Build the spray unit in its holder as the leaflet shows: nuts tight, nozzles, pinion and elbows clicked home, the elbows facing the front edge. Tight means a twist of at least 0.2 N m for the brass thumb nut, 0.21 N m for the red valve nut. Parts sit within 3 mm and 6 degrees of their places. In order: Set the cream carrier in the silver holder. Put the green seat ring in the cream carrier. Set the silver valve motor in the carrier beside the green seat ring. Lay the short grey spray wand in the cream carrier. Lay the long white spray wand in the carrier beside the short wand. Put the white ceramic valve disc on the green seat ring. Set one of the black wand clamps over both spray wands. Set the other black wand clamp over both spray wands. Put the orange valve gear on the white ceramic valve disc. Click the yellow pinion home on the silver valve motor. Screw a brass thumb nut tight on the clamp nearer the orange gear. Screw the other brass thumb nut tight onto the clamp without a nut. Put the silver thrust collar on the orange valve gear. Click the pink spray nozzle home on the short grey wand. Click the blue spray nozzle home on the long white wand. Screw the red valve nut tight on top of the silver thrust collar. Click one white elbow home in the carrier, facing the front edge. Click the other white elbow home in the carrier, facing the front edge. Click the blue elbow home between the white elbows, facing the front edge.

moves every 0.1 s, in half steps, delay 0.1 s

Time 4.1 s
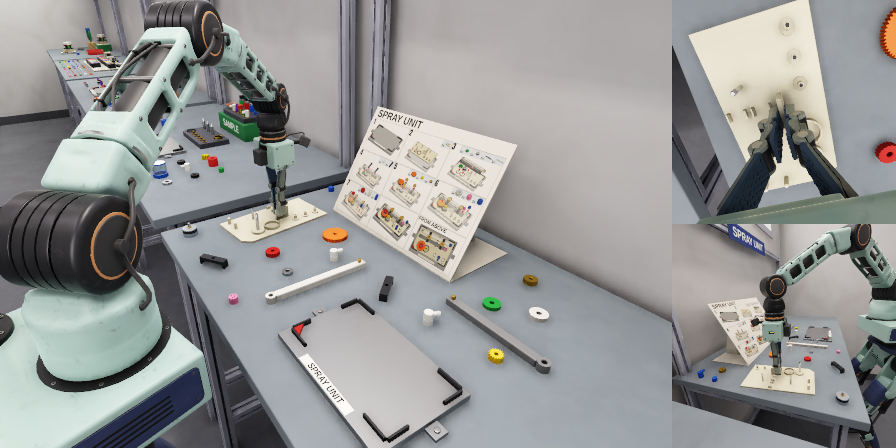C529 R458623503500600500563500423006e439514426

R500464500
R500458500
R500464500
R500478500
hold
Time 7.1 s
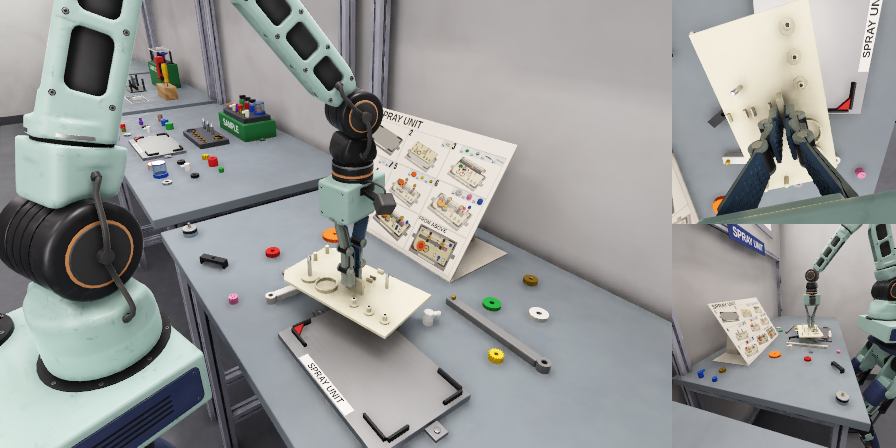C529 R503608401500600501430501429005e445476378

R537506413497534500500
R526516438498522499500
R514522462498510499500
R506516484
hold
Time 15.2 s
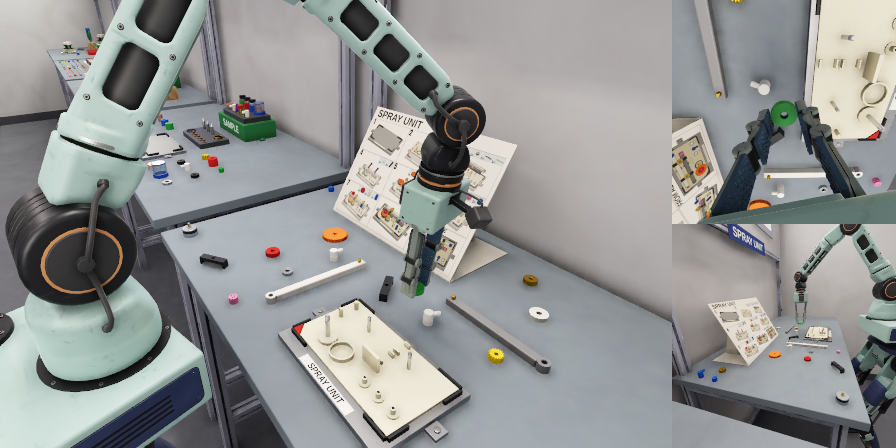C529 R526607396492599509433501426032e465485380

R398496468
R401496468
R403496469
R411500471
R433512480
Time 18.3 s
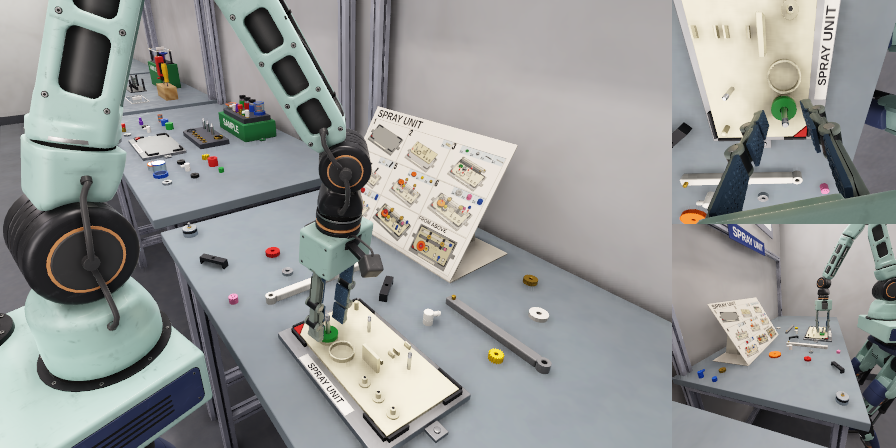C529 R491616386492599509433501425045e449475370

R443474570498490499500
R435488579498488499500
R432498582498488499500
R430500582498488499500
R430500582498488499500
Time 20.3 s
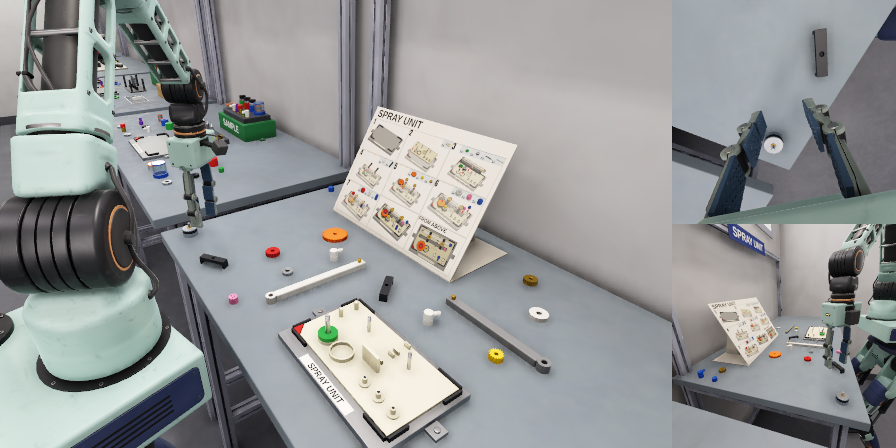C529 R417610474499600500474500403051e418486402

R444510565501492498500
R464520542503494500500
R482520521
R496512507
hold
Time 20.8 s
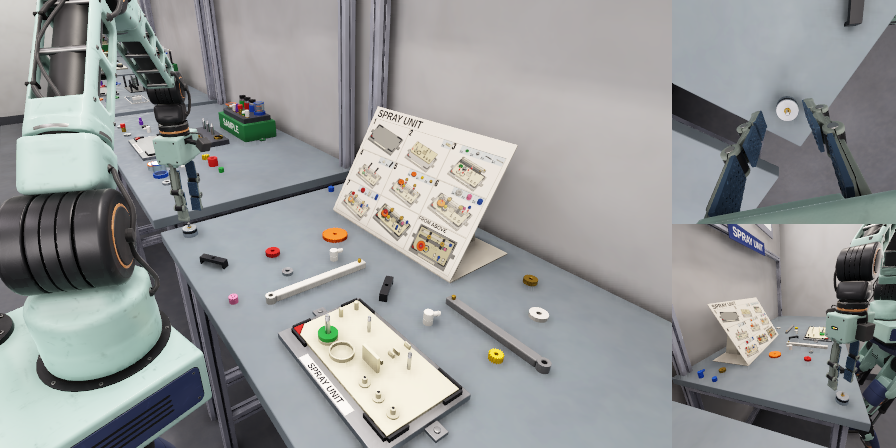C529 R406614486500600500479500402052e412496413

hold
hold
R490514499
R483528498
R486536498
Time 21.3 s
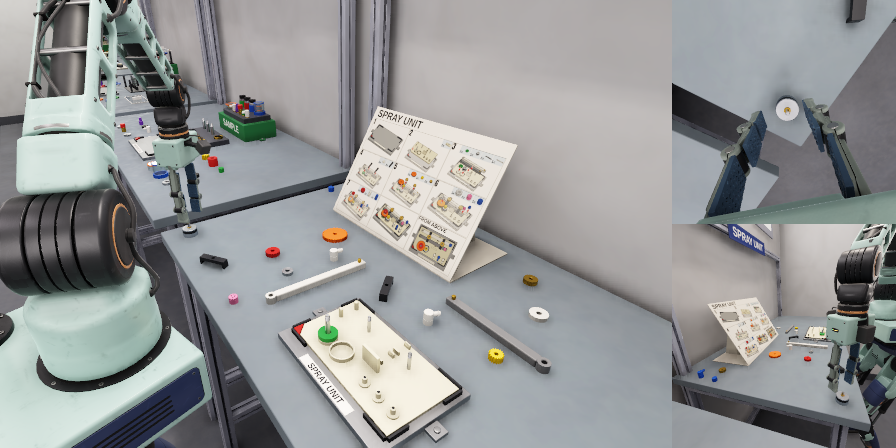C529 R406615486500600500479500402052e411496413

R493536499
R497534500
R498530499
R500516500
hold
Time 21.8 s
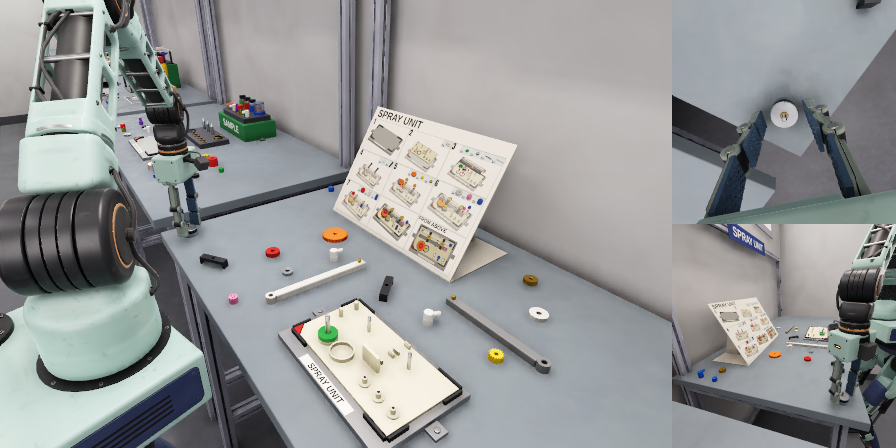C529 R403625486500600500479500402052e410500417

hold
R500500500500500500460
R500500500500500500460
R500500500500500500460
R500500500500500500462
hold
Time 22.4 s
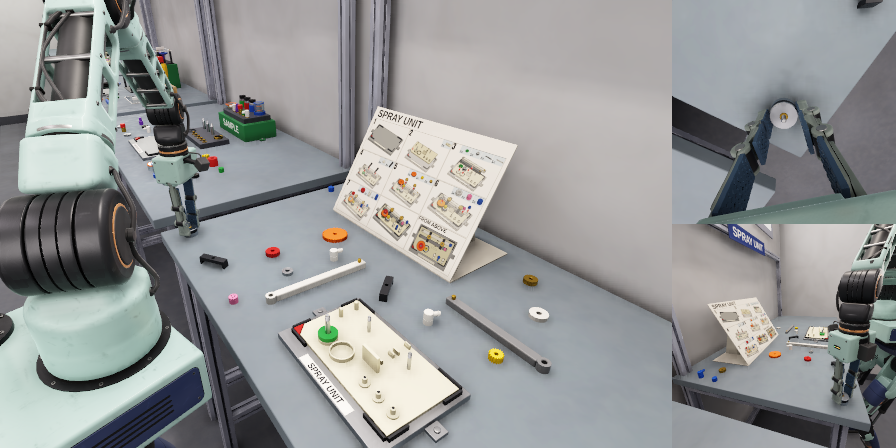C529 R403625486500600500479500402034e410501417

hold
R500490500
R500474500
R500462500
R500462500
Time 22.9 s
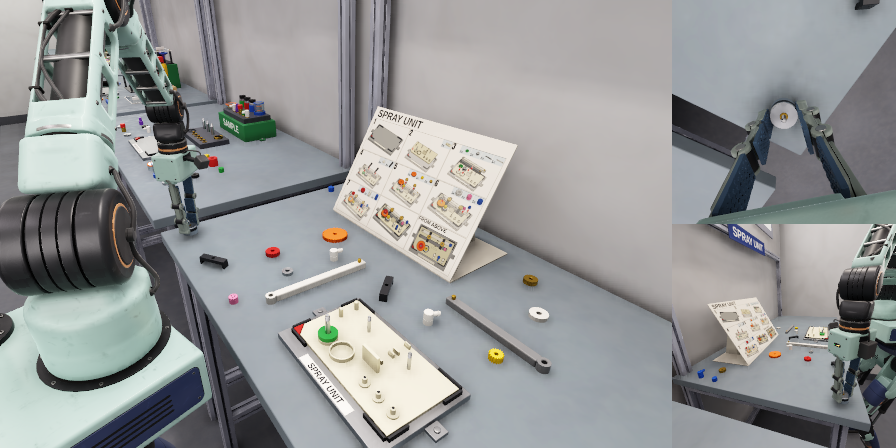C529 R403623486500600500479500402034e410499416

R500474500
hold
hold
R500500500
hold
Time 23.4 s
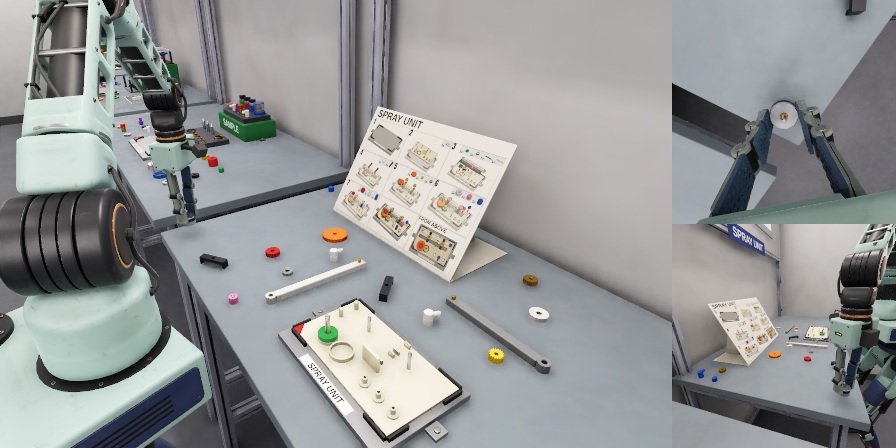C529 R403617486500600500479500402034e410497414

R501486498
R503464497500498500500
R519450484500490500500
R546446465499476502500
R567456447497466500500
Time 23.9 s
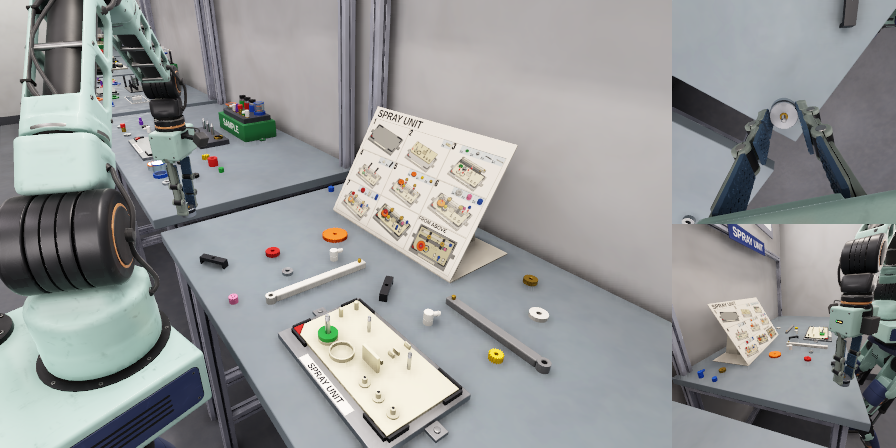C529 R405611485500600501482501402034e412493410

R580468437497460500500
R581478433497458500500
R584480433499456502500
R583478434499456502500
R581478433498456499500
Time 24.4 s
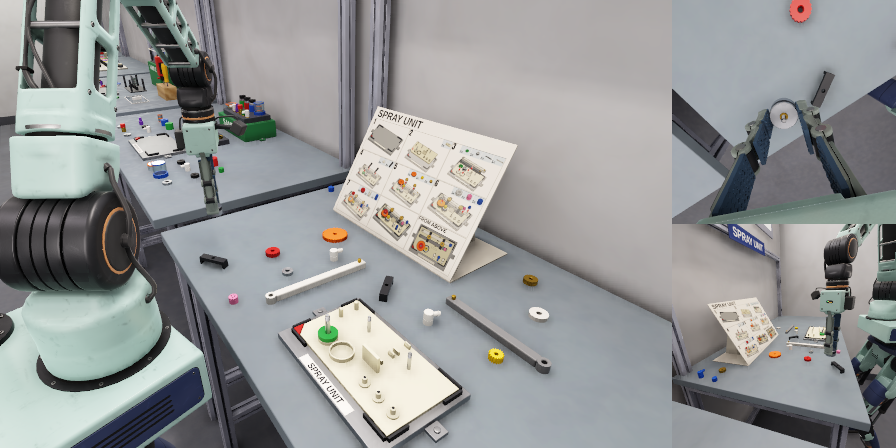C529 R426602468500600501519501402034e424482396

R581478433498458499500
R583480434497456500500
R584480433497456500500
R584478433498456499500
R581478433500456500500
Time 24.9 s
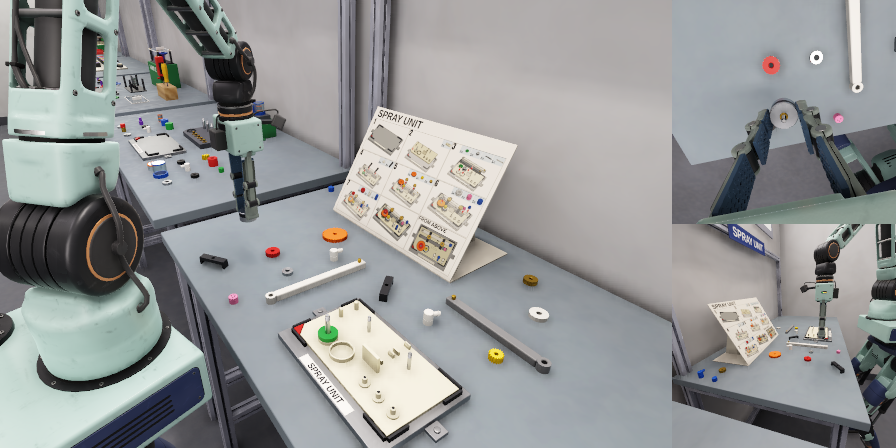C529 R451596448500600500560500420034e431475381

R584478433499456502500
R584478435497456500500
R583480434498456499500
R581480433500456500500
R583478434500456500500
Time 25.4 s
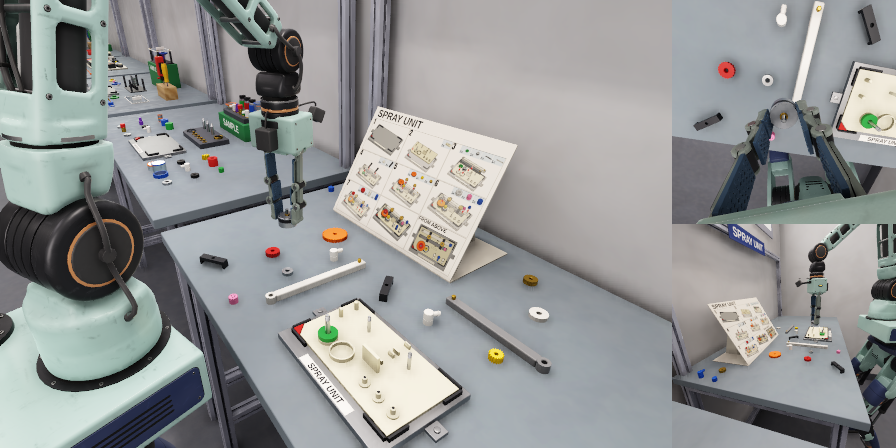C529 R474590430500600500587500451034e434472369

R583478434498456499500
R581480433498456499500
R574488426500454500500
R560500415500452500500
R538514406498454499500
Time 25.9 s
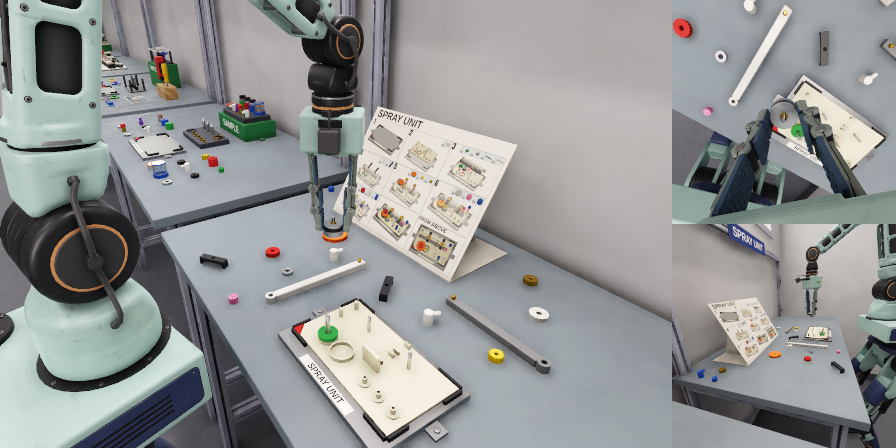C529 R494586413499600501599501486034e437471364

R508530404498460499500
R487546410498466499500
R481554418500472500500
R483560430500478500500
R489564446500484500500
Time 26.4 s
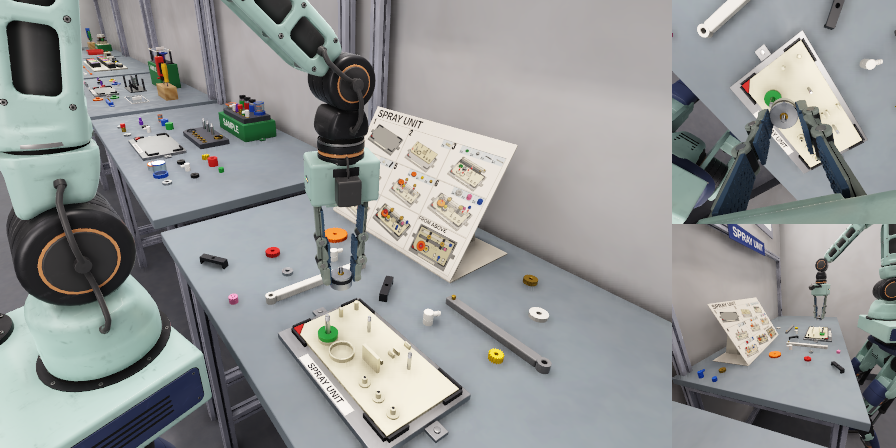C529 R496597387500600501597500524034e435470357

R495564459497490500500
R502562470497494500500
R507556480
R507548485500498500500
R504532493
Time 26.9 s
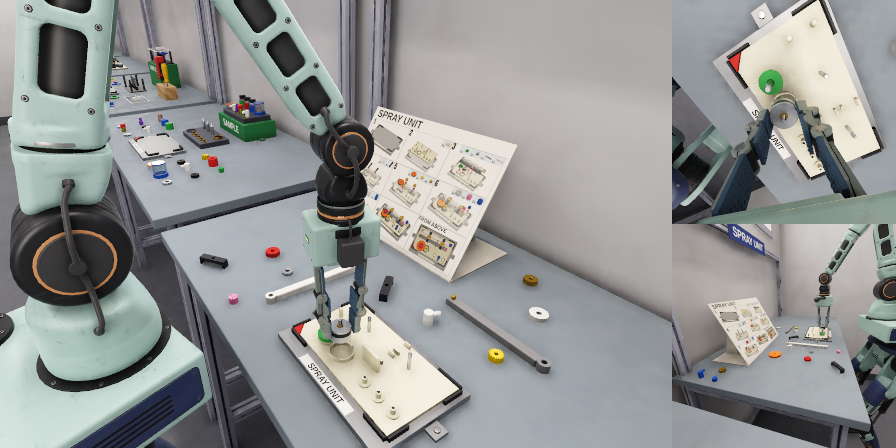C529 R496613378500600500595501531034e445473362

R503514497
hold
hold
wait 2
R500504500501500498500
R500510500
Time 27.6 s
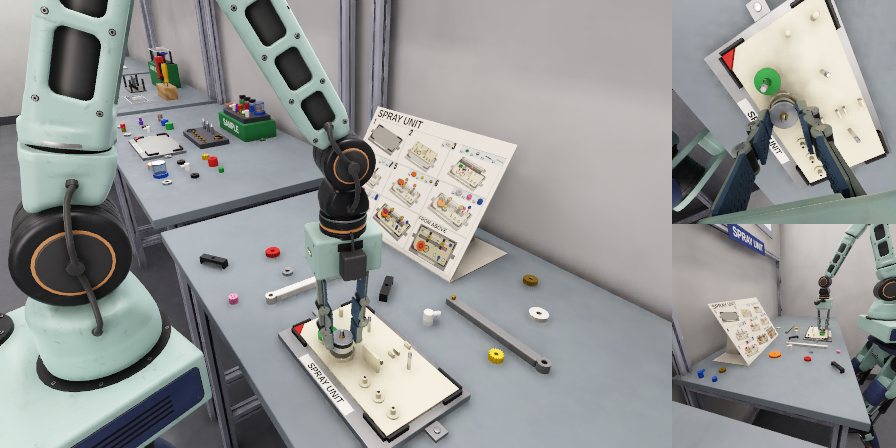C529 R497616377500600500595500531034e449474364

R499512502
R500514500
R500514500
R498514499
R500510500
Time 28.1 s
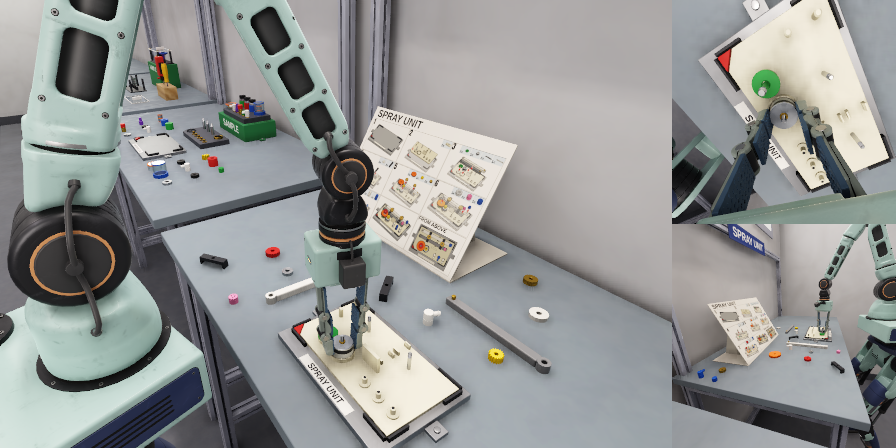C529 R497620377500600500595500531034e452475365

R500504500
hold
R500502500500500500500
R500504500500500500512
hold
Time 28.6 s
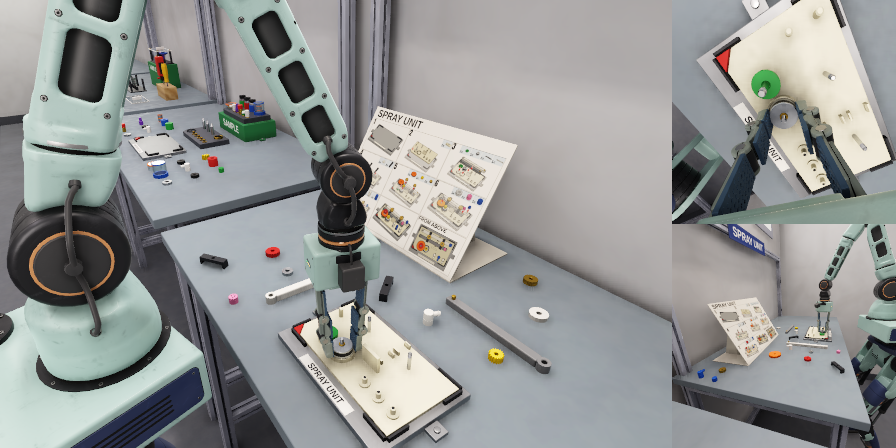C529 R497621377501600501595499531034e453475365

hold
hold
R500494500
R500474500
R506454502
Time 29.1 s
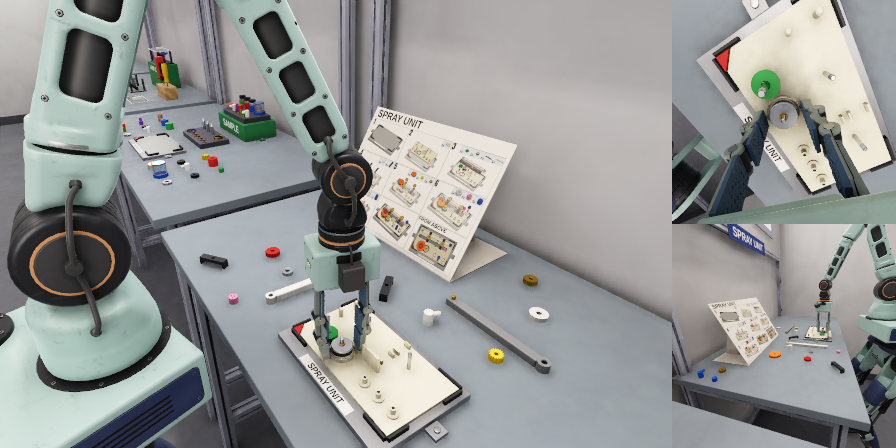C529 R497620377500600500595499531046e453475365

R533448505500496500500
R562454508500494500488
R589474510499492502500
R602496514499490502500e563528531
R609506517500488500500e572536533
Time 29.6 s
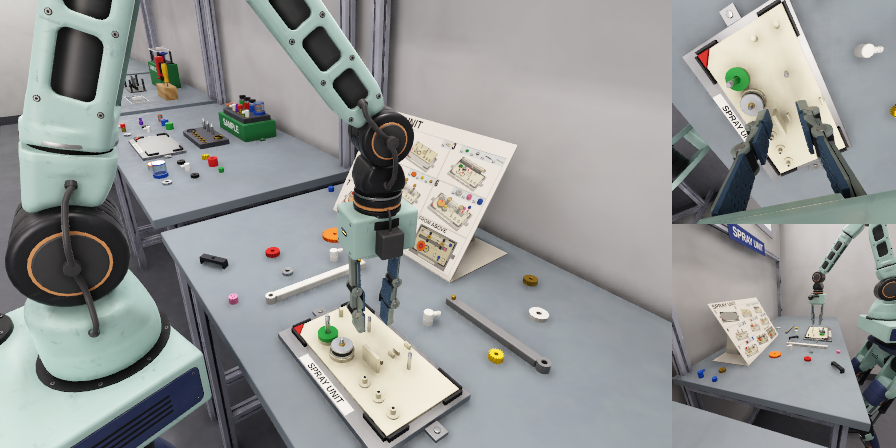C529 R511609379500600500593500536034e451475364

R610506516501488498500
R607506513501488498500
R608506516498488499500
R609506517498488499500
R609506514500490497500
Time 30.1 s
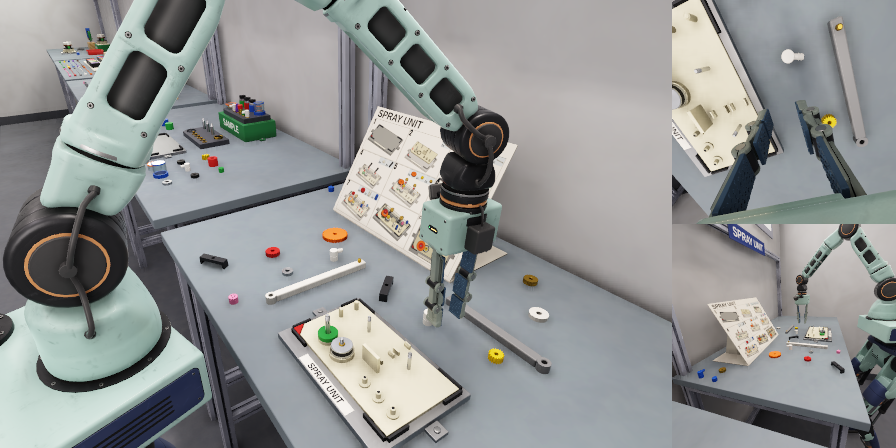C529 R541611384499600500589501546034e471486371

R605506513501490498500
R596510514501490498500
R573520510500492497500
R543524505
R519516503
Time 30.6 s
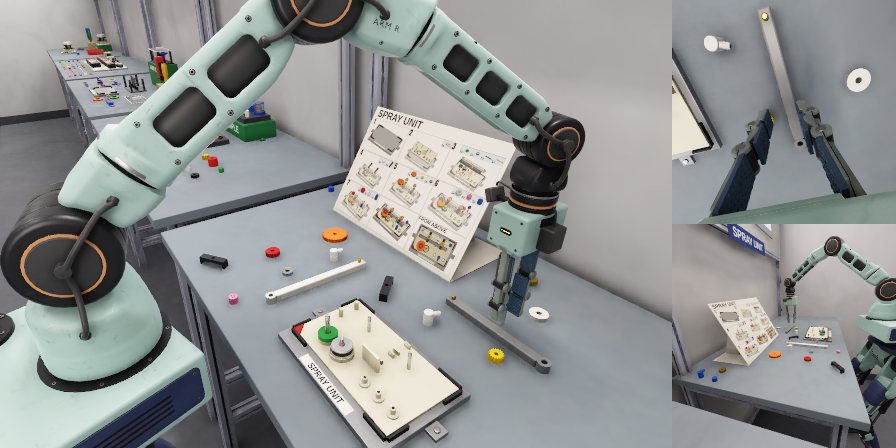C529 R565615387499600499584501554034e489502373

hold
R500500500501500498500
hold
R499502502
R492512509
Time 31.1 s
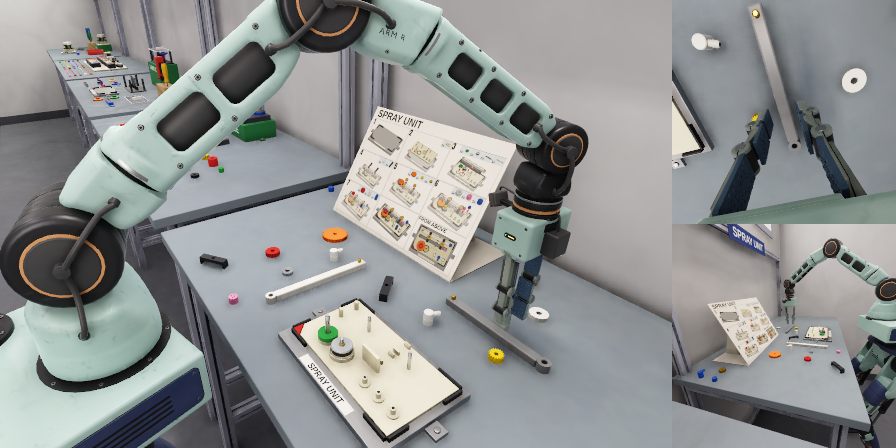C529 R566616387500600500584500554034e491504373

R486526517
R487536515500498500500
R493538508
R497536500
R500528500
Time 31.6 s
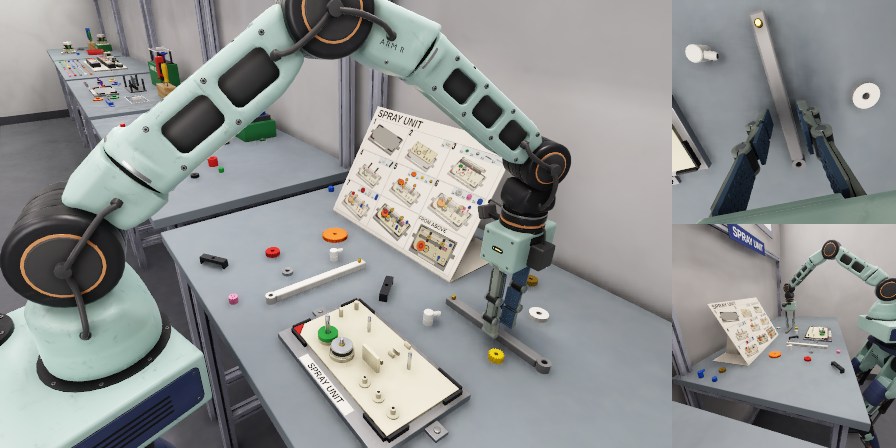C529 R564624390500600500584500554034e491506375

R500516500
hold
hold
R500500500500500500466
hold
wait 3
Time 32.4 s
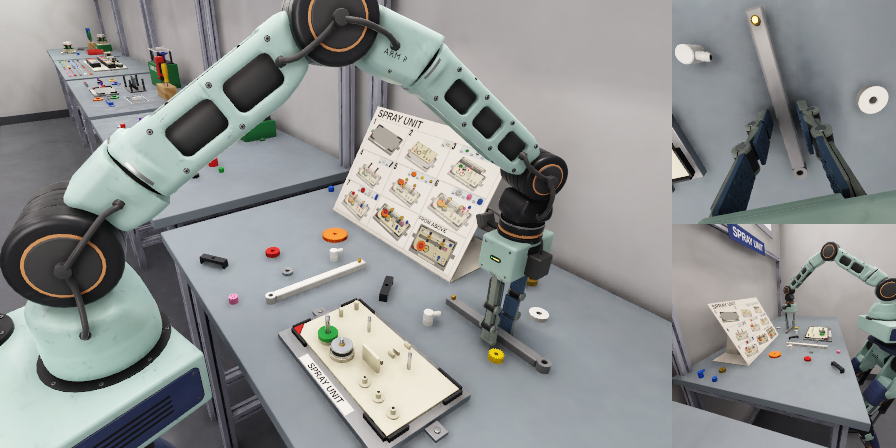C529 R564627390500600500584500554034e493508376

hold
hold
hold
hold
hold
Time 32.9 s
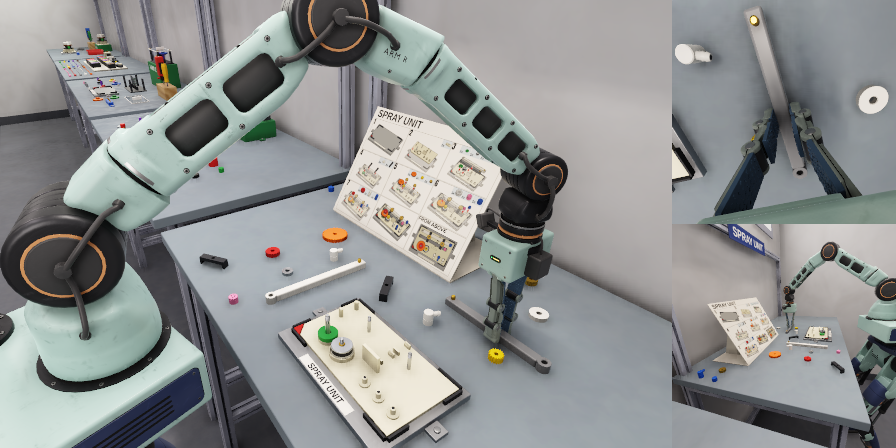C529 R564627390500600500584500554017e493508376

R500496500
R500482500
R500466500
R500462500e485482503
R500466500
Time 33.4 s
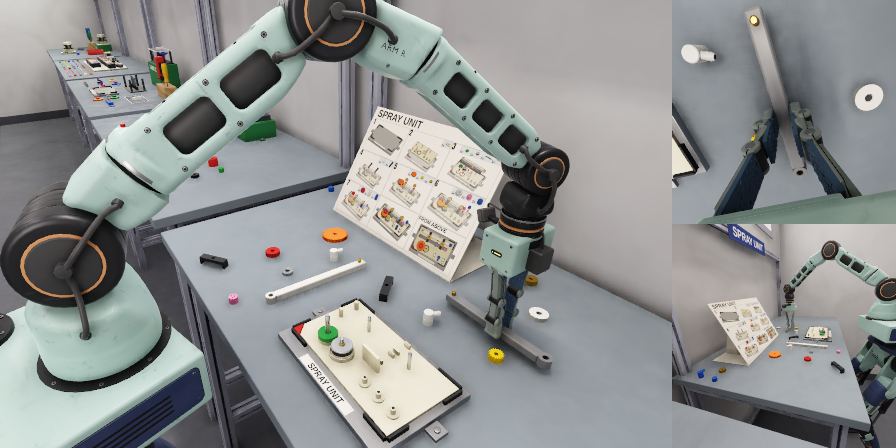C529 R564625390500600500584500554017e491506375

R500482500
hold
R500498500
hold
hold
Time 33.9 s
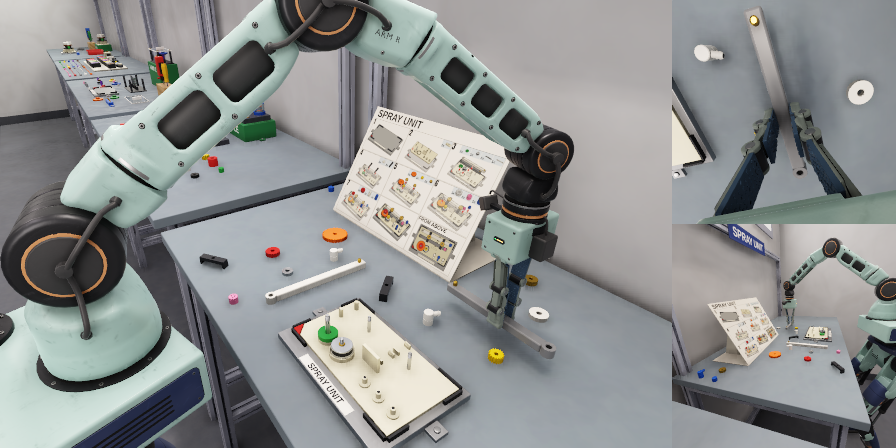C529 R564619390500600500584500554017e490504375

hold
R500478500500502500500
R496456499500510500500
R479452497500534500500
R463464494500562500500
R454480495498576499500
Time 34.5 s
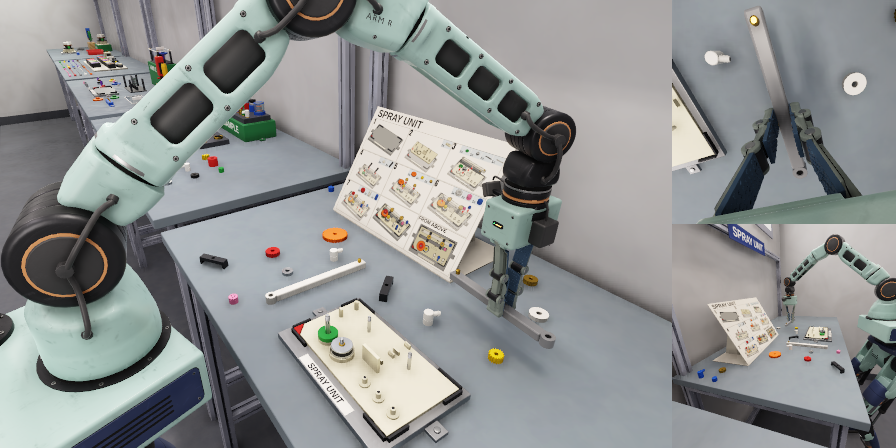C529 R562612389500600500590500544017e486500375

R450494494500582500500
R451500492500582500500
R451500492499582502500
R453500494499582502500e464484524
R451500495500584500500e464484524
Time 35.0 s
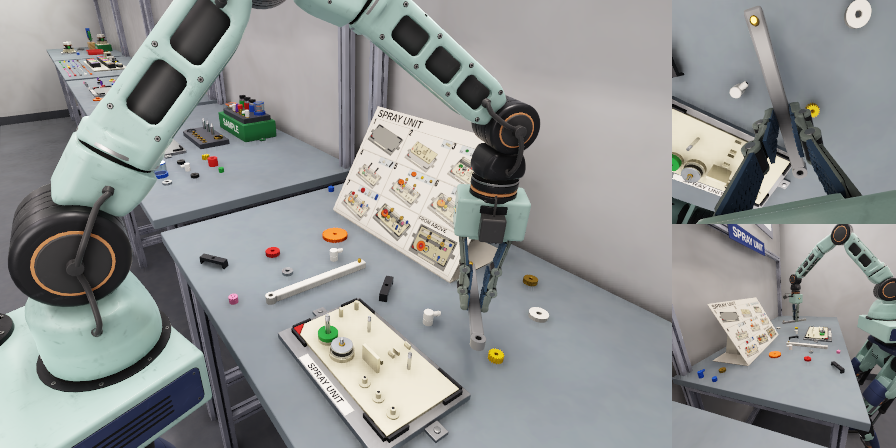C529 R551609387501600500598499479017e475492379

R453498494500584500500
R451500492499582502500
R451500492499582502500
R453500494500582500500
R451498495500582500500
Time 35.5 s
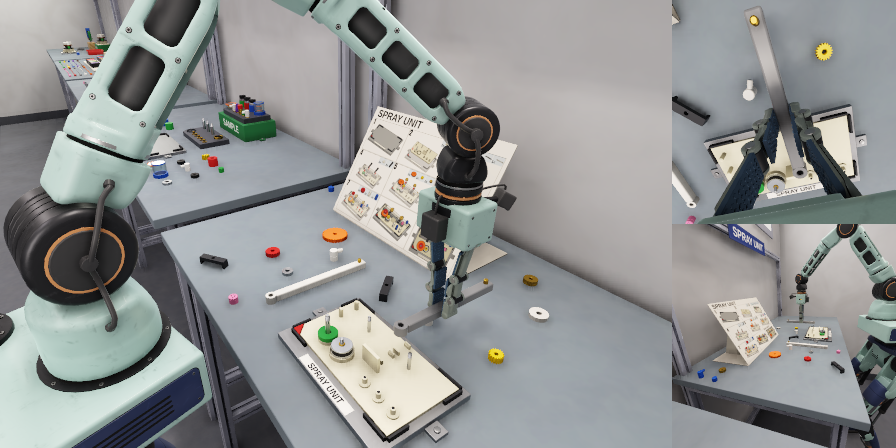C529 R536610385500600500547500412017e465487384

R451500492499582502500
R453500494499582502500
R453500494500582500500e462490517
R451500492498582499500
R450500494500582500500
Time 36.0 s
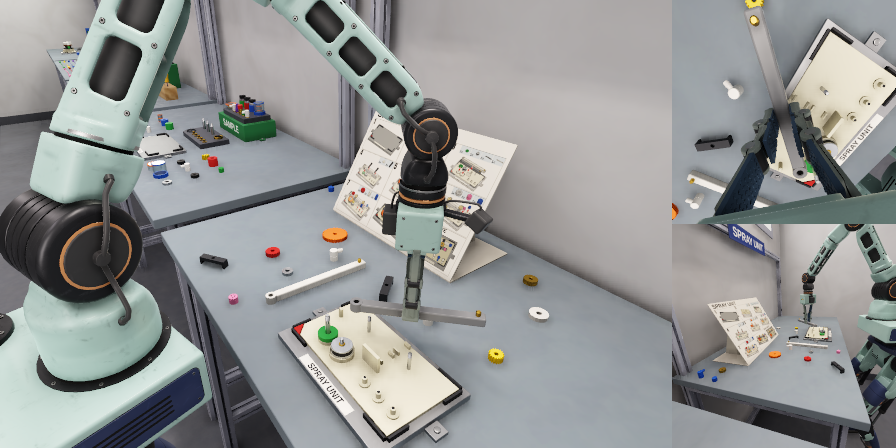C529 R523610383500600500472500404017e455483387

R453502494499580502500
R456504493499574502500
R463514497499550502500
R471522497500524500500
R484518497500508500500
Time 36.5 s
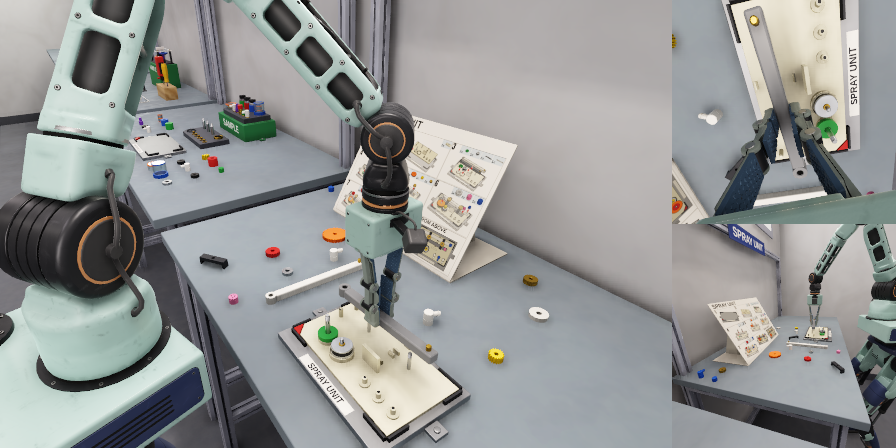C529 R511611382500600500418500442017e446481389

R496506499500502500500
hold
hold
R501510498
R500518497503500500500
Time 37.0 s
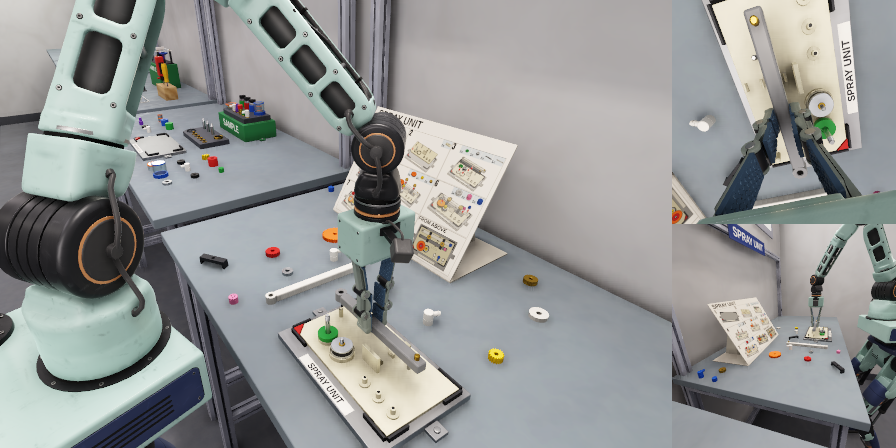C529 R509614381500600500416500445017e446482390

R500518497
R500514500
R500514500
R500514500
R500516500
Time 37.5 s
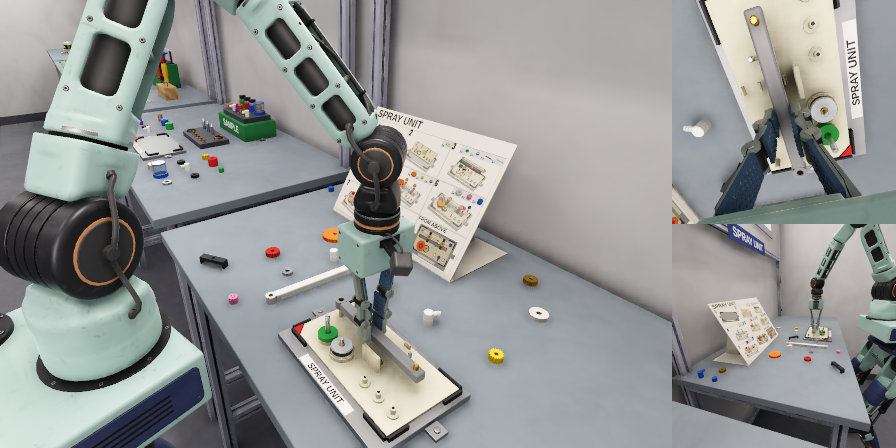C529 R509618381500600501416500445017e450483391

R500520500501500498500
R500520500
R500514500
R502508501
hold
